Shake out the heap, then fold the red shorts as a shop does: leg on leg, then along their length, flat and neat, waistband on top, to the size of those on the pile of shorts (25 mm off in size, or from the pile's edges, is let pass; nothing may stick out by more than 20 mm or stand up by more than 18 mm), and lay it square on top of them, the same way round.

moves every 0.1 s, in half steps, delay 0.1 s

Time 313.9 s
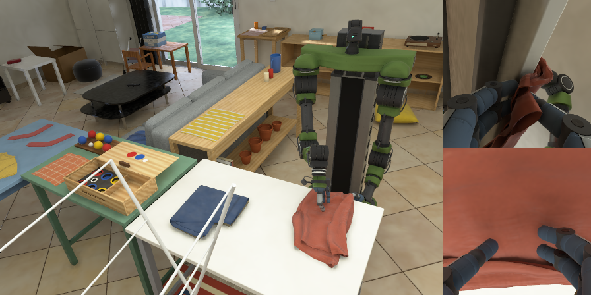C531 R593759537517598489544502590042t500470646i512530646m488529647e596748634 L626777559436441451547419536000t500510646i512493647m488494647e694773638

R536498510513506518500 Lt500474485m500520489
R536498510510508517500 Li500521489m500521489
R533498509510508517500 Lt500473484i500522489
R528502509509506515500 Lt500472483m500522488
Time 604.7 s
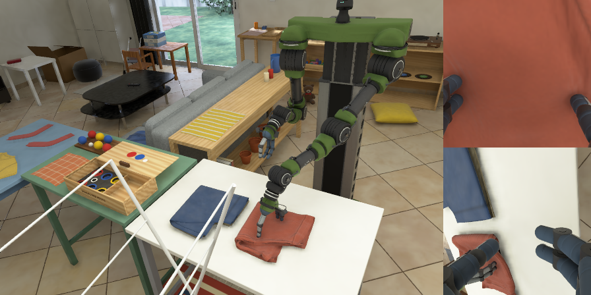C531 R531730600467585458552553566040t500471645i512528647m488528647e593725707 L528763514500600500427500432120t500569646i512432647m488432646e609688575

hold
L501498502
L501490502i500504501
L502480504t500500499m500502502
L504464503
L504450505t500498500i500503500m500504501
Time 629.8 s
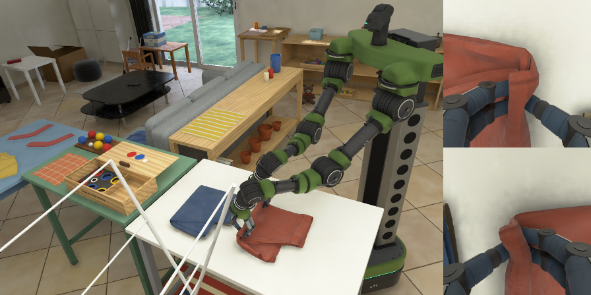C531 R522755543510599496592489462004t500491641i512511645m488513644e587704606 L500755500509599494416511554005t500510642i512489644m488489644e589706529

R491460509m500482492 L491460509
R488462508 L488460508
R489464510 L486462509
R489468510t500519491 L486466509
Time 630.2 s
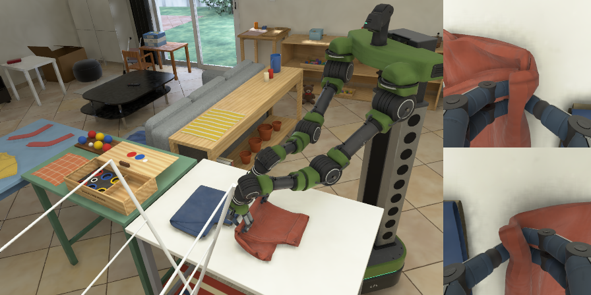C531 R520749543510599496592489462004t500491641i512511645m488513644e586702606 L498749501509599494416511554005t500510642i512489644m488489644e587704529

R489470510 L488468508
R488474508t500519490 L490472507
R490478507m500481492 L492478506
R494484507i500481491 L495484504
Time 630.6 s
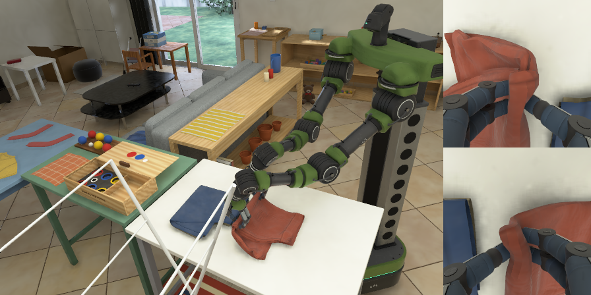C531 R518746544510599496592489462004t500491641i512511645m488513645e585701606 L496745502509599494417511554005t500510642i512489644m488489644e585702529

L497490504
Rt500519490m500480491
L502496504
hold
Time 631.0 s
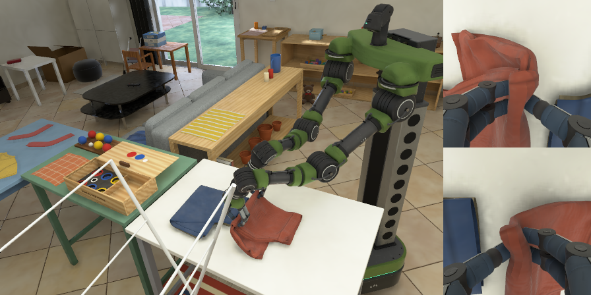C531 R517744545510599496592489462004t500491641i512511645m488513645e584700606 L495744502509599494416511554005t500510642i512489644m488489644e584700529

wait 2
B506495500
B517486500
B529476500
B538468500
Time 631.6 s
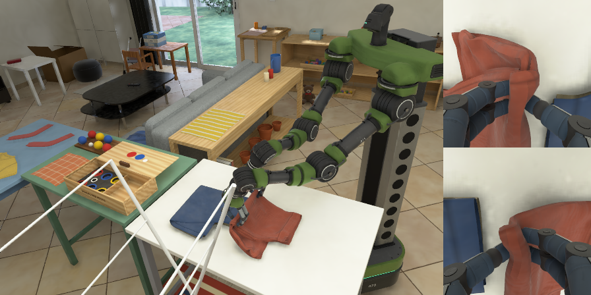C531 R514743546509599496592490462004t500491641i512511645m488513645e577700609 L491743504508600495416510554005t500510642i512489644m488489644e577700532

B544463500
B545462500
B541466500
B533472500
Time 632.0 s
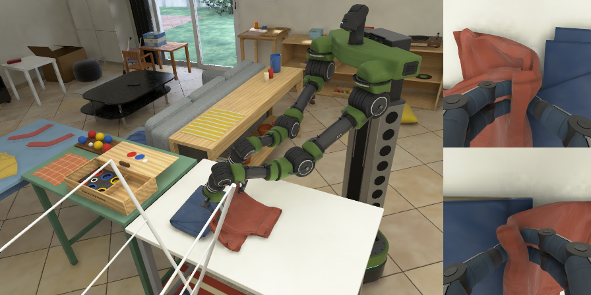C531 R491744559510599495592489462004t500491641i512511645m488513645e556700621 L469744517509599494417511554005t500510642i512489644m488489644e556700544

B523481500
B511491500
hold
hold
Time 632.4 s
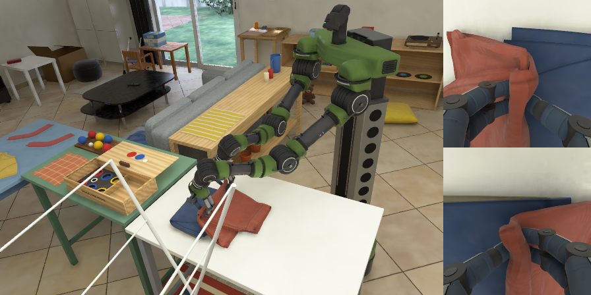C531 R482744564510599495592489462004t500491641i512511645m488513645e549701624 L459744522509599494417511554005t500510642i512489644m488489644e550701547

hold
hold
hold
hold
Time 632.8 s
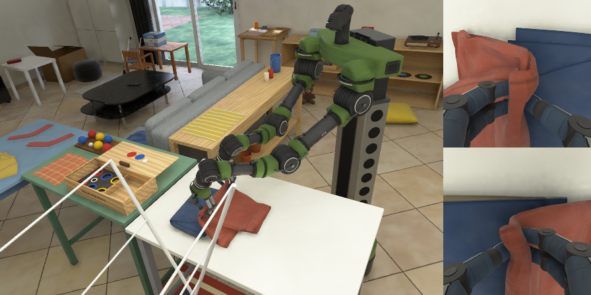C531 R483744563510599496592489462004t500491641i512511645m488513645e549700624 L461744521509599494416510554005t500510642i512489644m488489644e550700547

hold
hold
hold
hold
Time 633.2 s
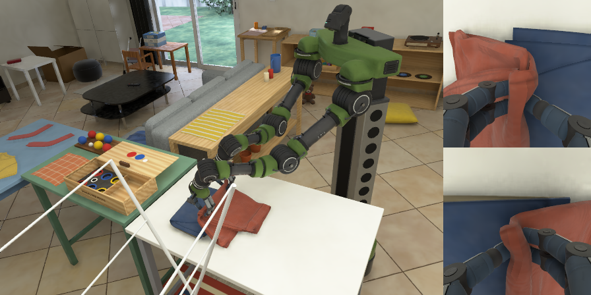C531 R483744563510599496592489462004t500491641i512511645m488513645e549700624 L460744521509599494416511554005t500510642i512489644m488489644e549700547

hold
hold
hold
hold
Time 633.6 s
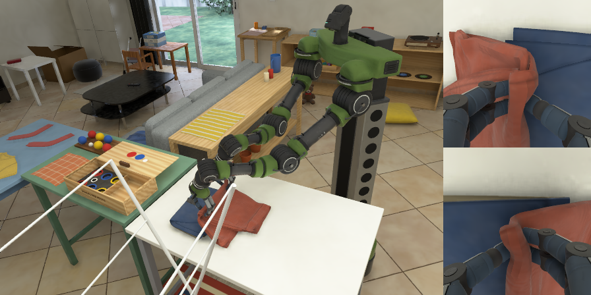C531 R483744563510599496592489462004t500491641i512511645m488513645e549700624 L460744521509599494416511554005t500510642i512489644m488489644e549700547

hold
B503497500
B512489500
B525479500
L494500507 B535471500
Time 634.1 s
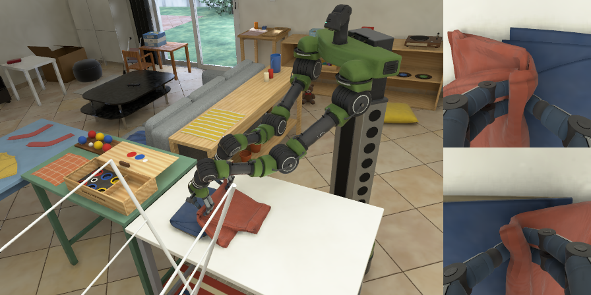C531 R479743565509599496592490462004t500491641i512511645m488513645e544700627 L456743523508600495416510554005t500510642i512489644m488489644e544700550

B539468500
B536470500
B526478500
B512489500
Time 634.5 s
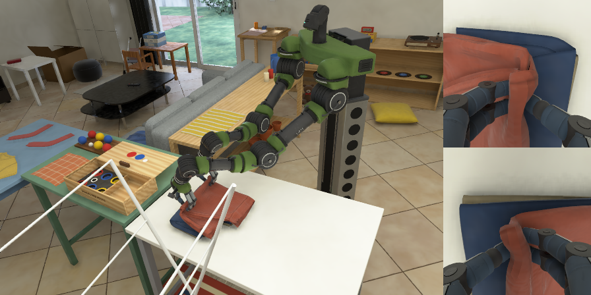C531 R460745575511599495592488462004t500491641i512511645m488513645e530700635 L438745533510599494417511554005t500510642i512489644m488489644e530700558

hold
hold
hold
hold
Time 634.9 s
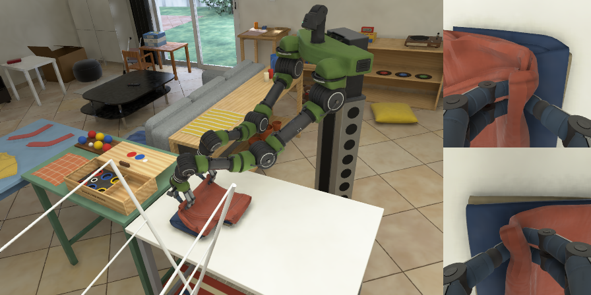C531 R461743575509599496592490462004t500491641i512511645m488513645e527701637 L439743533508599494416510554005t500510642i512489644m488489644e527701560

hold
hold
hold
hold
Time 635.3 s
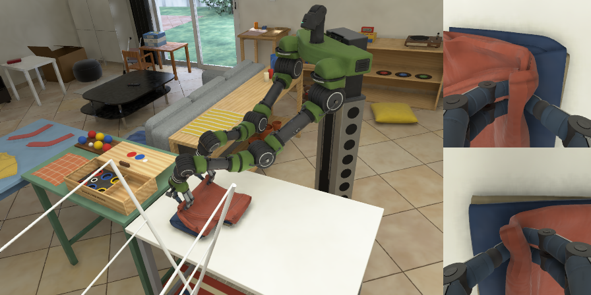C531 R459744576510599496592489462004t500491641i512511645m488513645e526700637 L437744534509599494417511554005t500510642i512489644m488489644e527700560

hold
hold
hold
hold
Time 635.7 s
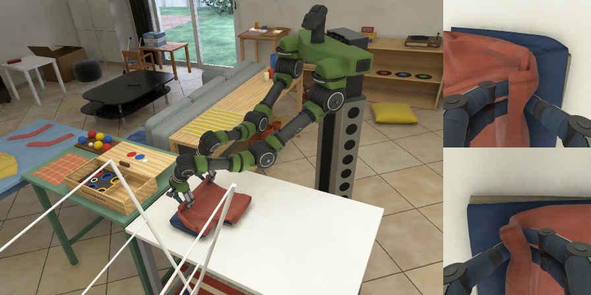C531 R460744575510599496592489462004t500491641i512511645m488513645e526700636 L437744533509599494416511554005t500510642i512489644m488489644e527700560

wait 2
L504496503
R502496504e496504497 Le495502498
Re494512496 Le494512496
Re493522494 Le491520495
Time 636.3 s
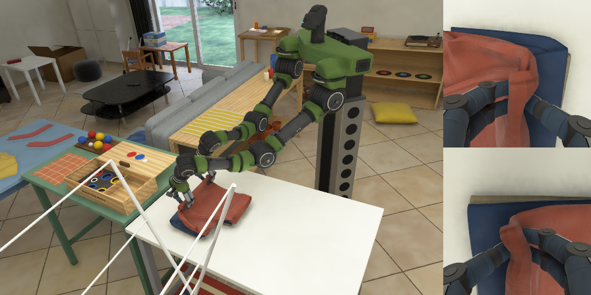C531 R460744576510599496592489462004t500491641i512511645m488513645e526701636 L438744533509599494416511554005t500510642i512489644m488489644e527701560

Re492528493 Le489526496
Re492530493 Le489528496
Re492528493 Le489526496
Re492524493 Le489522496
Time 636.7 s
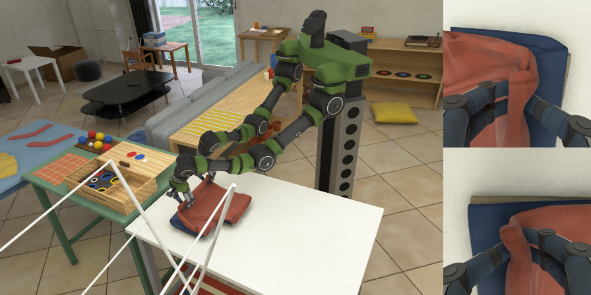C531 R460744576510599496592489462004t500491641i512511645m488513645e526706636 L438744533509599494416511554005t500510642i512489644m488489644e526707559

R504498503
Re496510495 L501498502e492508497
hold
hold
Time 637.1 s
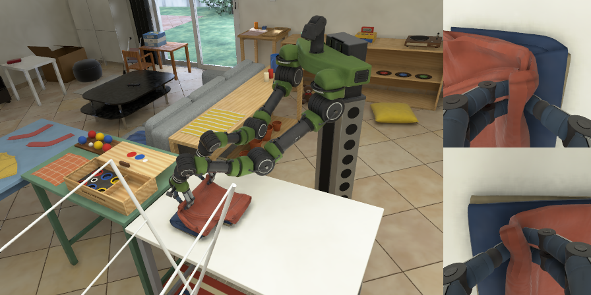C531 R460744575510599496592489462004t500491641i512511645m488513645e525709635 L437744533509599494416510554005t500510642i512489644m488489644e525709559

hold
hold
R500502504 L500500504
R496506506 L498504505
R493510508 L494508507
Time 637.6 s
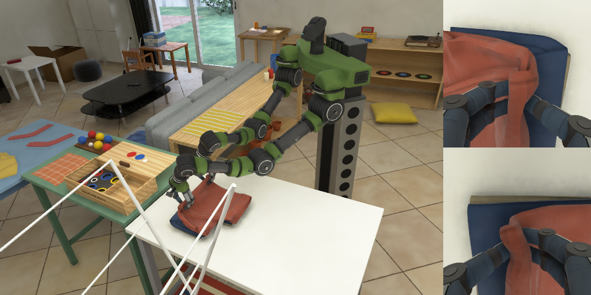C531 R460744575510599496592489462004t500491641i512511645m488513645e525709635 L437744533509599494416511554005t500510642i512489644m488489644e525709559

R491514509 L493512508499500498500
R489518510499500498500 L489516510
R487520510 L487518510
R485522511 L487520510
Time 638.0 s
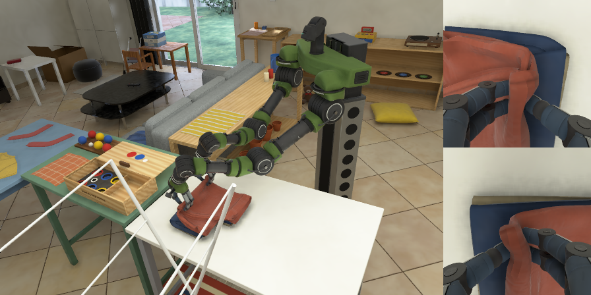C531 R458747576510599496592489462004t500491641i512511645m488513645e524709636 L436746534510599494417511554005t500510642i512489644m488489644e524708560

R485522511 L485522511
R485522511 L487522510497500499500
R485524511499502498500 L487522510
R485522511 L487522510
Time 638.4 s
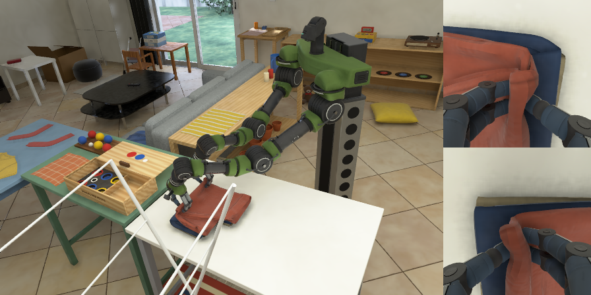C531 R456750578511599495592488462004t500491641i512511645m488513645e523709637 L433750536510599494417512554005t500510642i512489644m488489644e522706560

R487522510 L487522510
R488520508499500498500 L489520510499500498500
R491520509 L491518509
R491516509 L493516508
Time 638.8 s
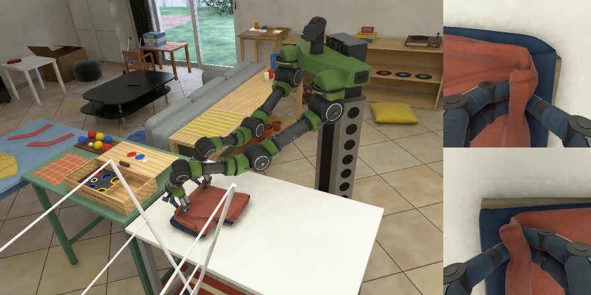C531 R454754579512599495591487461004t500491641i512512645m488513645e522709637 L431753537511599493417513554004t500510642i512489644m488489644e521704561

R493514508 L494514507
R496510506 L496508506
hold
R500508504500500500500t500520489
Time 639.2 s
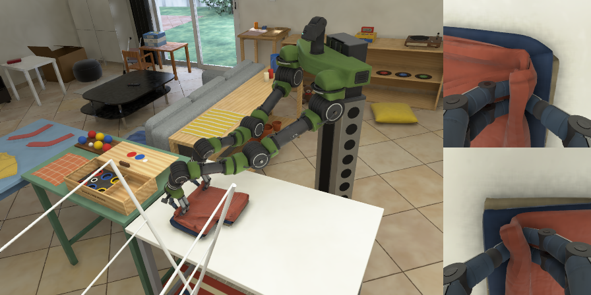C531 R452755579513599495591486462004t500491641i512512645m488513645e521708638 L430756537512599493417514554005t500510642i512489644m488489644e520702561

hold
hold
hold
L502502504500500500500
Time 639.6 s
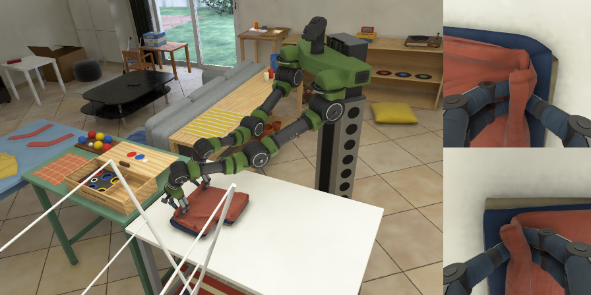C531 R452755579513599494591486462004t500491641i512512645m488513645e521708638 L430756537512599492417514554005t500510642i512489644m488489644e520701561

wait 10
R498506505t500517491i500483492m500482492 L498502505t500480489i500516493m500515493
R496506506t500506498i500493497m500492497 Lt500492496i500506498m500506498
R494506507t500493503i500504501m500503501 L494502507t500506502i500495502m500495502
R494506507t500488504i500508501m500507501 L494502507t500511503i500492502m500491502
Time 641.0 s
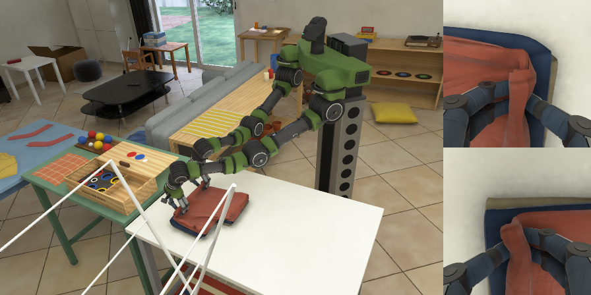C531 R452755579513599494591486462006t500490642i512513645m488514645e521708638 L430756537512599492417514553006t500511643i512488645m488488644e520701561

R496506506t500485503i500511501m500509501 L494502507t500514503i500489502m500488502
R496504506t500489502i500509501m500508501 L498502505m500490502
R498504505t500492501i500510501m500510501 L500502504t500507501i500489501m500488502
R498502505t500496500i500511501m500510501 L500502504t500503500i500489501m500489502
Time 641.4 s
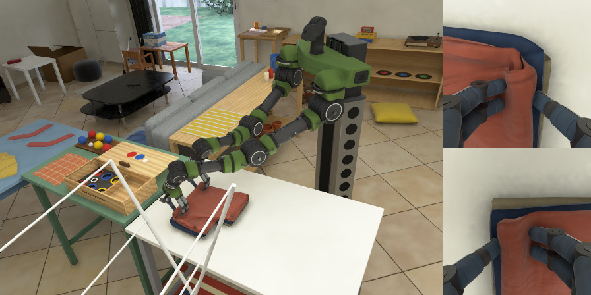C531 R450756580513599494591486462029t500475646i512522646m488521646e520707638 L428756539512599492417514554029t500525646i512479646m488479646e519699562

R500502504i500510501m500510501 L500502504t500503500i500489501m500489501
R500502504t500497500i500510501m500511501 L500502504t500503499i500490500m500489500
R498502505m500509501 L501502506i500491500m500491500
R498502505t500496500i500507500m500509501 L501500506t500504500i500492500m500491500
